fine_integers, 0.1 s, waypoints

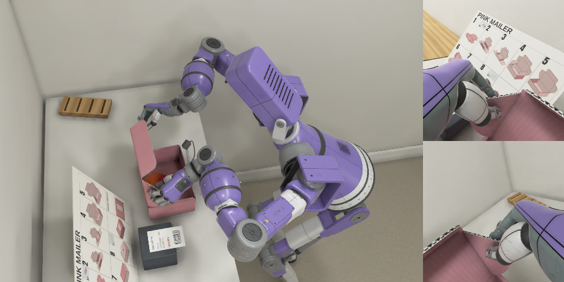R 579 -158 186, 63 45 -64, 57 -82 -1, 0, tips 14 41 124, 21 54 126, 5 55 125, -13 56 122. L 570 107 186, 66 -40 -64, -51 -86 1, 0, tips 14 -39 123, 21 -53 125, 2 -53 126, -13 -55 121. Base. Camera 566 1080 1559, -12 -64 -76, -98 18 1
57919,-15750,18570,-25061,-7770,-11732,0,1440,4064,12395,2080,5440,12632,461,5487,12454,-1255,5584,12159,56950,10668,18579,25530,-6948,12008,0,1368,-3904,12349,2133,-5251,12464,183,-5350,12602,-1272,-5543,12113,0,0,0

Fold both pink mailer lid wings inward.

57114,-14588,18570,-25028,-7723,-12230,179,1440,3764,12395,2010,5351,12581,461,5687,12454,-1255,5984,12159,56190,9282,18579,25176,-7397,12404,101,1368,-3704,12349,2133,-5351,12464,183,-5550,12602,-1272,-5843,12113,-54,-3,-1
